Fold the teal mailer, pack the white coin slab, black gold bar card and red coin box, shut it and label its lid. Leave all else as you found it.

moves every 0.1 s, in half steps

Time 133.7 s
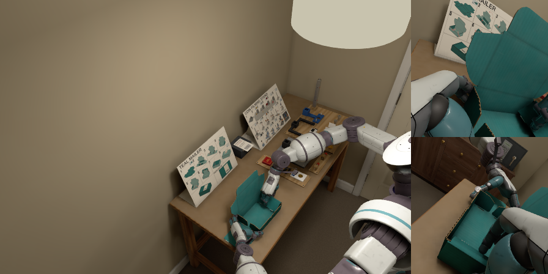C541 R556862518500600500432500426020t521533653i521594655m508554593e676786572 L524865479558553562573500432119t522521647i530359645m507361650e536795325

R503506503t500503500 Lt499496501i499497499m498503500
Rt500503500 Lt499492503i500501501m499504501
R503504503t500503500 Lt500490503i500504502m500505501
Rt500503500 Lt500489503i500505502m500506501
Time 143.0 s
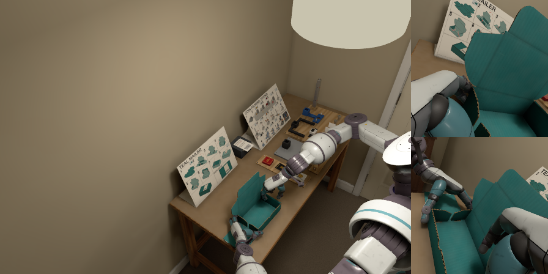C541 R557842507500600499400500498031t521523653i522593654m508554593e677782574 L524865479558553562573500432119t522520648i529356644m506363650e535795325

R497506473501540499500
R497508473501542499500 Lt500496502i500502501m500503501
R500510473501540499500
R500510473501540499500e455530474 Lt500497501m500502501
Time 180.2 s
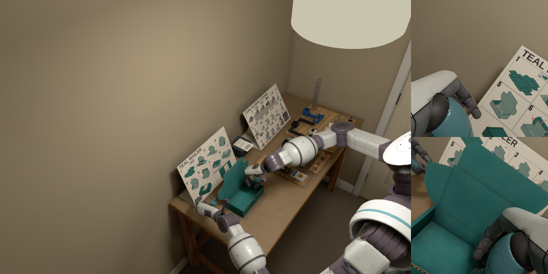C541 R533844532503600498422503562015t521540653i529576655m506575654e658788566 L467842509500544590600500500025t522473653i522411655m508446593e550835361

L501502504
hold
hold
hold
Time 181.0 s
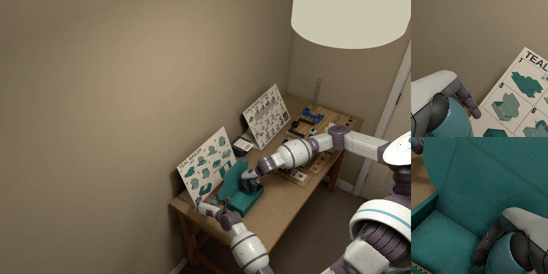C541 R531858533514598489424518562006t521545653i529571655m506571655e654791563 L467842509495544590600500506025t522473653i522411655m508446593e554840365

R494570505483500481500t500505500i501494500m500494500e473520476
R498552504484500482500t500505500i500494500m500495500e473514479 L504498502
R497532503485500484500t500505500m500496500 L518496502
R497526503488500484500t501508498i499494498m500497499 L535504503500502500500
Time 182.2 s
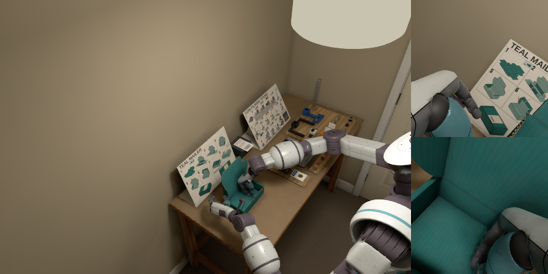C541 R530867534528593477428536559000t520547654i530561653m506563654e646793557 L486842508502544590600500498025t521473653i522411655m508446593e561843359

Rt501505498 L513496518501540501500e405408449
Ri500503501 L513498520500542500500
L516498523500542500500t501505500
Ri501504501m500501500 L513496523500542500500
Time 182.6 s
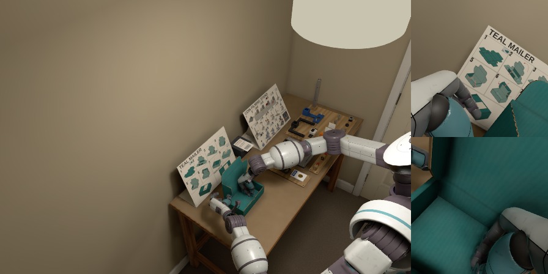C541 R530867534528593477428536559000t520547653i530561653m506563654e646793558 L491842512526544586596500470027t521475653i522411655m508446593e542824351

Rt500504499 L507498520500534500500e415392499
L501498516500526500500e437416508
L504500513499522499500t501500500e451432512
L502496514500520500500t501499500e455434516
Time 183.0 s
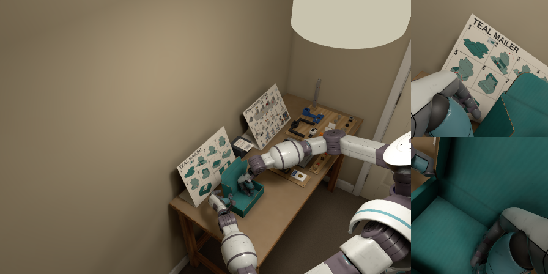C541 R530867534528593477428536559000t520547653i530561653m506562653e646793558 L492842515542544580589500454028t521476653i522411655m508446593e529807352

Ri501504501 L501498513500516500500t501499500e465448515
Lt501498500
hold
Rm500501501
Ri500504502 Lt502498501
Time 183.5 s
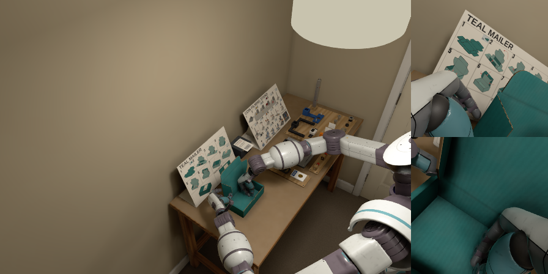C541 R530867534528593477428537559000t520548653i531561652m506562653e646793557 L493842516546544577586500449027t521475653i522411655m508446593e524800354

hold
L500502503500502500500t501498500i500501500
L501502507500508500500t500496500i500505500
Rt500503499i501504502 L502502514499514499500t500493499
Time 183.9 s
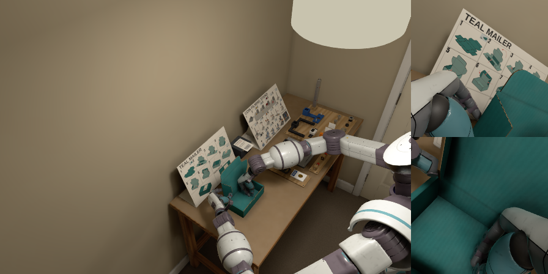C541 R530867534529593477428537559000t520548653i530561653m506562654e646793557 L493842516548544576584500446023t521473654i522413655m508446593e524800354

L505502520499520499500i500505500
L507502520500522500500t501494500i501505500
Ri501505501 L508500517t501495500i501505500
L508500517t501500500i501505500
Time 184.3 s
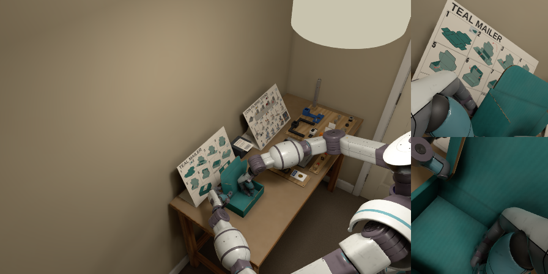C541 R530867534529593477428537559000t519548653i531561653m506562653e646793557 L495842520557544570578500437015t520467653i523418655m508446593e526807360

L508500517500500500500t501500500i500501500
Ri501505502 L506502516t502494499i501506499m500500498
L505504512m500500497
L504502510t501493499i500506499m500500497
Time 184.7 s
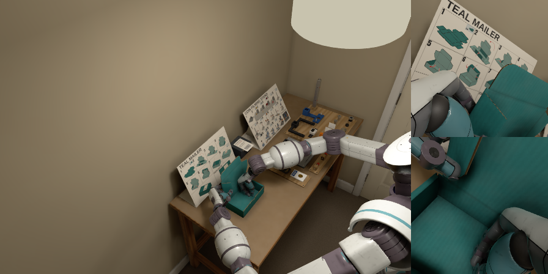C541 R530867534529593477428537559000t519548653i531561652m506562653e646793557 L496842522557544570578500437011t521465653i524422655m508446591e526807362

L504502510t501494499i500506499m500500497
L502502511t501494499i501506499
L502502509t501493499i501507498m500500498
L502502509t501492499i501508498m500500498
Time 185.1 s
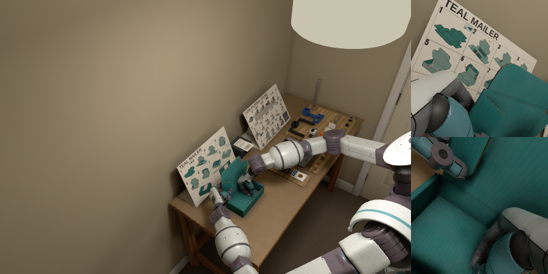C541 R530867534528593477428537559000t519548653i531561652m506562653e646793558 L497842523557544570578500437005t520461652i524425654m508446589e526807363

Lt502492499i501508498m500500498
L503500506t502493498i501509498m500500498
L503500503t502493498i502510497
L504502502t502492498i502511497m500500498
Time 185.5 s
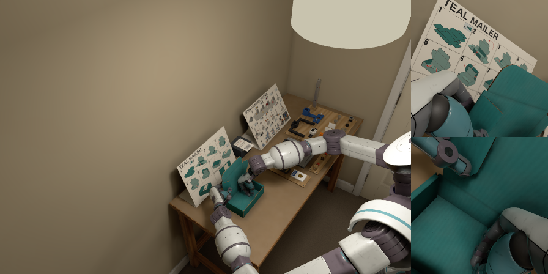C541 R530867534528593477428536559000t519548653i531561652m506562653e646793558 L497842524557544570578500437000t521455651i524429654m508446586e526807363

Lt501493498i502511496
Lt501493498i502511496
Lt501492498i502512496
Lt501491497i502513496m500499499
L503500503t501490497
Lt501489497i502515495m500500498
Lt501488496i503516494
L500502500t501494498i502508497
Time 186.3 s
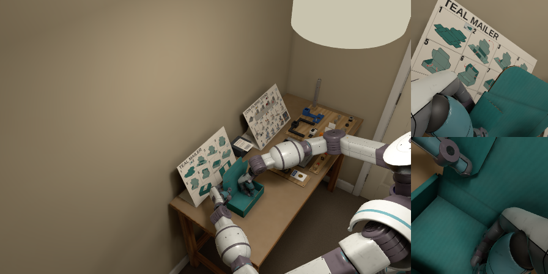C541 R530867534528593478428536559000t519548653i531561652m506562653e646794558 L497842524556544570578500437000t521453652i525430654m509445583e526807363

L495500494t500500499i500499500m500500501
L485500484t500501500
L475500469t500501500
L465502459t500501500i500501499
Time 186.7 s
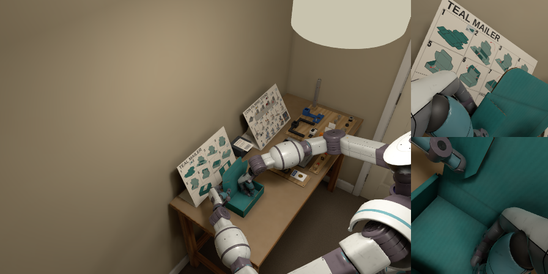C541 R530867534528593477428536559000t519548653i531561652m506562653e646793558 L496841522557544570578500437000t522455652i524427654m509445584e526807361

L461504454t500501499i500500499
L456504454t500504500i500498499
L452504449
R504508499504500504500 L453496440499500501500t500504501i499496501m500500503
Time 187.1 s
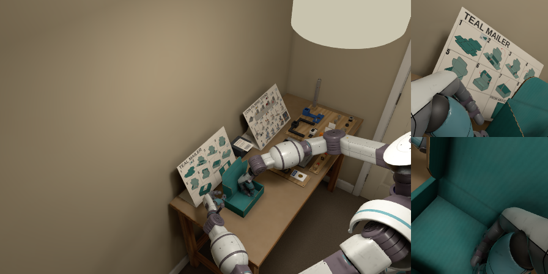C541 R530867534528593477428536559000t519548653i531561652m506562653e646794558 L487842511557544570578500437003t522458652i524425653m509445584e528808356

R507496496513500515500 L464490425498500504500t500504501i499496501m500501504e503476446
R509472495520500525500 L490482420492500512500t500504501i499496501m500502505e498450426
R506448495525500531500 L522480429486498521500m500501504e493424418
R509424492525500531500t501507497i499497499m500498499 L549478444482498527500t500502501m500500503
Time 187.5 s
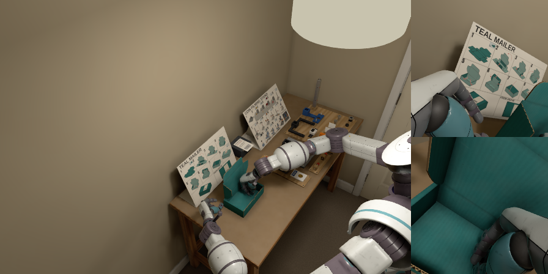C541 R530862534514598489424518562000t520550652i532566654m506563654e653793561 L484839496552552568578503438008t521463653i523421654m509447589e528800343

R518412487521500527500t502518492i498488495m500494497 L562484449482498530500i500499500m500499502
R526416487515496519500t504529486i497480491m501490495e537472529 L560486453480498529500t500501500m500499502e490400439
R531430493507490510500t503522490i499485493m501493496e538466530 L554488459483498526500m500499502e497422449
R538448500501482501500t502514494i499491496m501496498 L551488461483498523500e511456455
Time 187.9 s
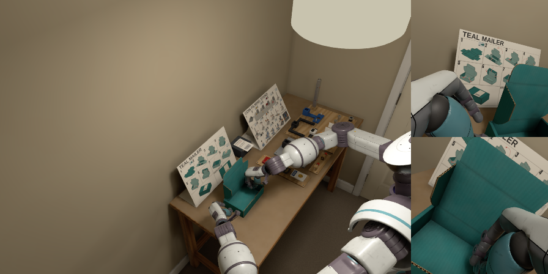C541 R533847532500600500421500562000t520554650i532562653m506562653e660787567 L494836488540567562578510438011t521464653i523420655m509446591e526780330

R542468516499474499500t500506498i498497499m500499499 L554492459482498525500e521478454
R542484529500466500500t499498500i498502501m499501500 L554486459483498526500
R545496538500460500500t499496501i499503501m499501501 L537492472488500519500
R546500539499458499500t499496501
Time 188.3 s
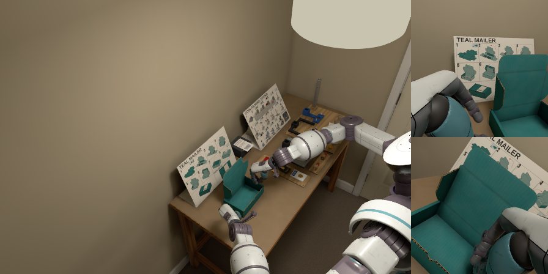C541 R543841536500600501409499542000t519552651i532564654m505563654e673782572 L505834479526580554577517438011t521464653i523420655m509446592e530776322

R542498540499458499500
R542500540497460500500t500499500
R542498537497460500500t502512496i499492497m501496498
R543498539497460500500t504524490i498484493m501492495e559468517
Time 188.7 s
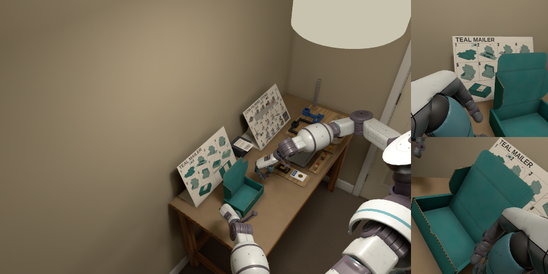C541 R551841544500600501401500516000t519551651i531565654m505563654e686778577 L504835479526581553576517437011t521464653i523420655m509446592e530776322

R543498539499460499500t504530487i498480491m501490494 L501498499
R541498539499462499500t503521491i498486494m501493496
R526498525497474500500t503513495i501490496m501496498
Rt504506497i506494498m501498499
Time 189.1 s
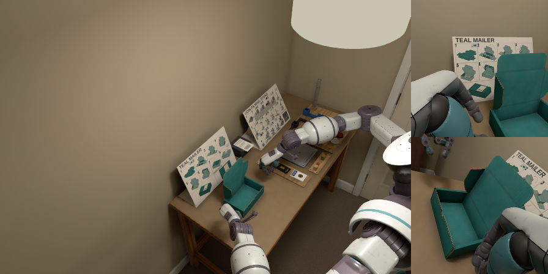C541 R558840551500600501400500492000t517555650i528564654m505563654e695772579 L504834479526581553576517437011t521464653i523420655m509446592e530776322

Rt501498500i501500500m500501500
Rt500495501i500503501m499502501
hold
Ri500502501 Lt500502501i500497501m500500501
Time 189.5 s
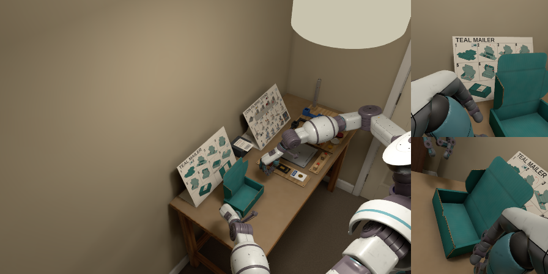C541 R559840551500600500400500490000t519552650i532565654m505565654e695773579 L504834479526581553576517437011t521464653i523420655m509446592e530776322

Ri499500501m500499500 Lt500512503i500485503m499499514
Rt501501501i499499500 L500502500t500529503i501469503m498488538
Ri499498499 Lt500539500i502464500m497453556
Rt501502501i499498499 Lt501537496i506467496m498428546
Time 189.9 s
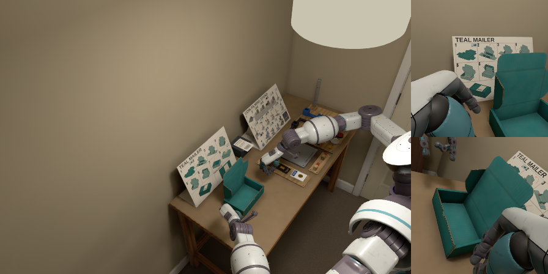C541 R559840551500600500400500490000t519550652i531565655m505564655e695773579 L504834479526581553576517437057t521490656i524391658m507434631e530776322

Rt501502500m501499499 Lt500524495i506480495m499437523
Lt500512497i504489497m500469503
Ri500498499 Lm500488500
Rt501502500 Lm500496500
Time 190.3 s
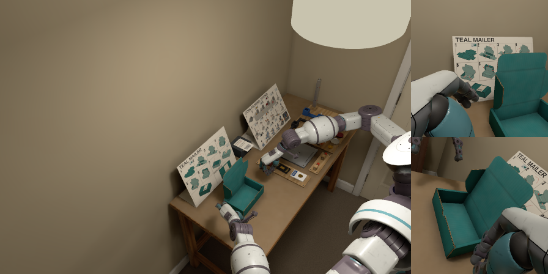C541 R559840551500600500400500490000t520551652i531565655m506564654e695773579 L504834479526581553576517437119t521514652i530370653m506373654e530776322

hold
hold
R532506509500486500500t501498500i500502500m500503500
R564512515500472500500t501481502i501518502m500514501
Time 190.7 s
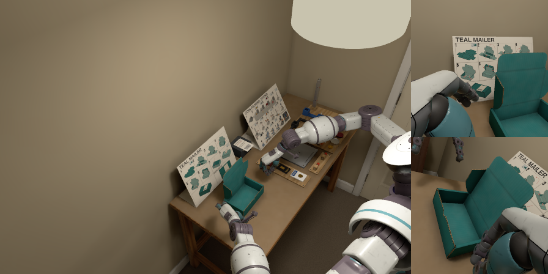C541 R560841551500600500401500487000t520552652i531566655m506565654e697772579 L504834479526581553576517437119t521514652i530370653m506370655e530776322

R585518523500464500500t501464502i500536502m499536502
R584516521500462500500t501463501i499534500m500539500e568490501
R582516522500462500500t500472499i498523499e564490499
R581518521499462499500t501487498i499512498e561496496
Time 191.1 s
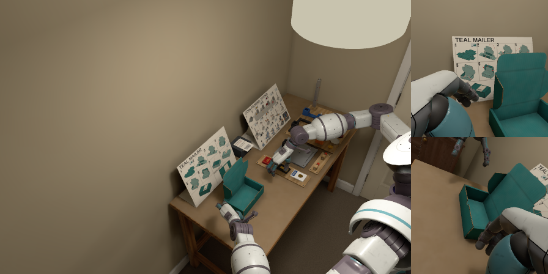C541 R577844556500600501407500463068t521514654i530601656m505604655e711771579 L505834479526581553576517437119t521514652i530370653m506370655e530776322

R583518520499462499500e557502491
R583518520499462499500i500503499e554502491
R582516523499462499500t500499500e549500491
R584520521497462497500e544502492
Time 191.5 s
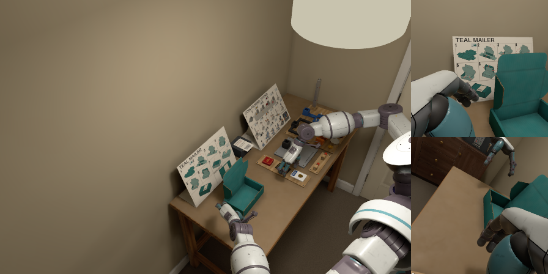C541 R593847559499600501420500440078t522509653i530607655m506607654e722771577 L504835479526581553576517437119t521514652i530370653m506370655e530776322

R581516521499462499500e541500492
R577518519499464499500e536500492
R550510514499476499500
hold
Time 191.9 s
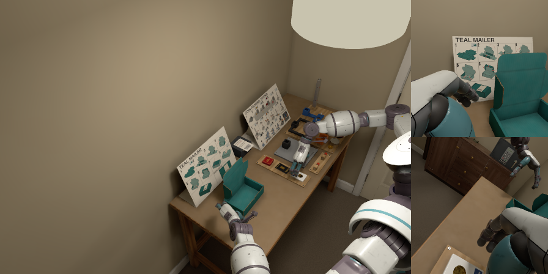C541 R607850563499600500434500425078t521508653i530607654m506607654e730771576 L504834479526581553576517437119t521514652i530370653m506370655e530776322

R503502500
hold
hold
R501534499
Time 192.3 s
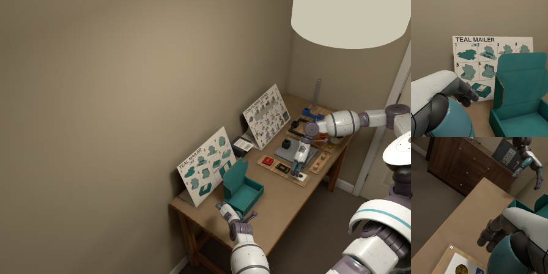C541 R608850563500600500436500423078t521508653i530607654m506607654e730771576 L504835479526581553576517437119t521514652i530370653m506370655e530776322

R500564497500498500500
R502576496
R497556500
R500540500
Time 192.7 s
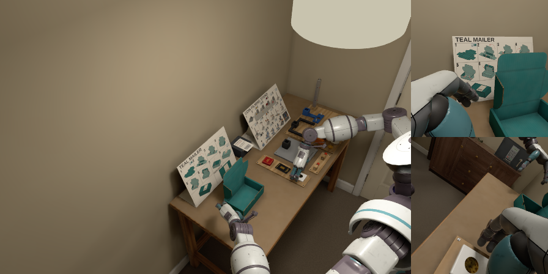C541 R608861563500600500436500423078t521508653i530607654m506607654e727777575 L504834479526581553576517437119t521514652i530370653m506370655e530776322

R501528499e493504501
R500514500e496498501
hold
Rm500501501
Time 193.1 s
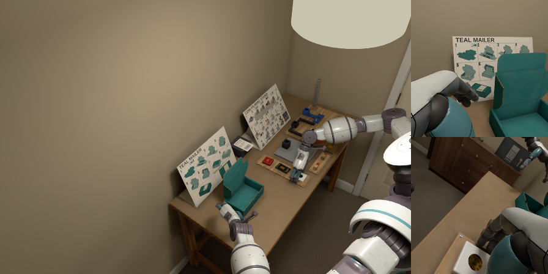C541 R608865562499600500436499423078t521508653i530607654m506606654e727777575 L504834478526581553576517437119t521514652i530370653m506370655e530776322

hold
hold
R503502500t500505500i500496500m500497501
R503496500t500508500i500492500m500493501
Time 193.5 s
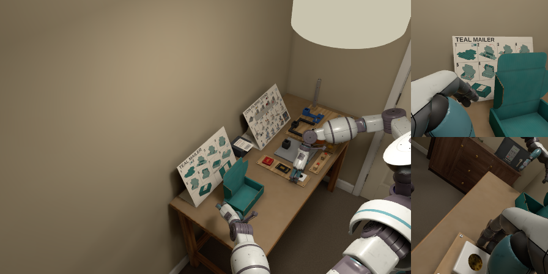C541 R608865563499600499436499423075t521510653i530605654m506606654e727777575 L504835479526581553576517437119t521514652i530370653m506370655e530776322

Rt500511500i500490500m500490500
R500498500t500512500i500489500m500488500
Rt500502500i500499500m500499500
Rt500506500i500496500m500499500
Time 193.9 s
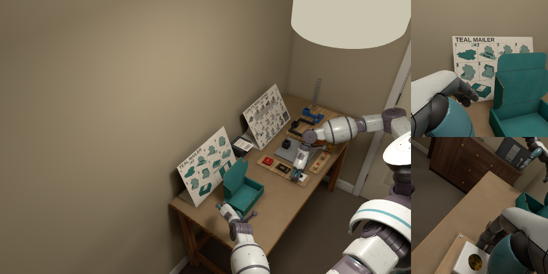C541 R608865563500600500436500423057t522518653i530596655m506596655e727777575 L504834479526581553576517437119t521514652i530370653m506370655e530776322

Rt501511499i500494499m500498499
Rt501513499i500491499m500496499
Rt501514498i500490499m500494499
R500498500
R500494500
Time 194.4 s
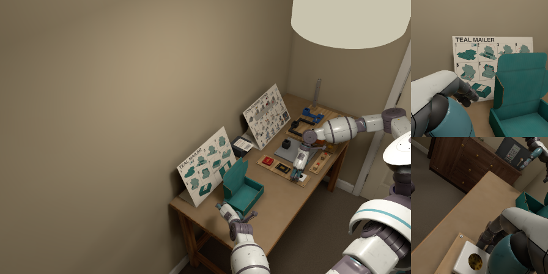C541 R608865563500600500436500423055t522520653i530596655m506596654e727777575 L504834479526581553576517437119t521514652i530370653m506370655e530776322

R500488500i499490499
R500472500
R500452500
R500430500
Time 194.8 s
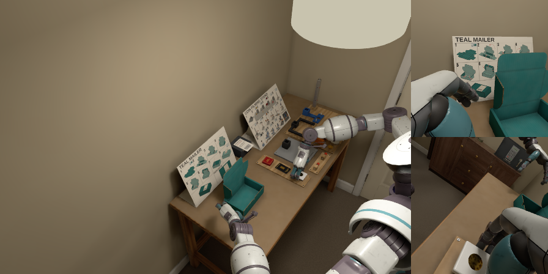C541 R608859563500600500436500423055t522520653i529595655m506596654e728775575 L504834479526581553576517437119t521514652i530370653m506370655e530776322

R500424500
R500448500
hold
R500500500
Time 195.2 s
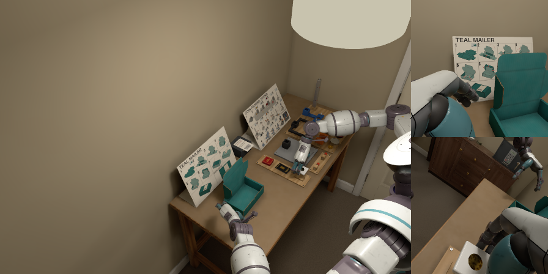C541 R608849562500600500436500423055t522520653i529595655m506596654e730771575 L504834479526581553576517437119t521514652i530370653m506370655e530776322

hold
hold
hold
hold
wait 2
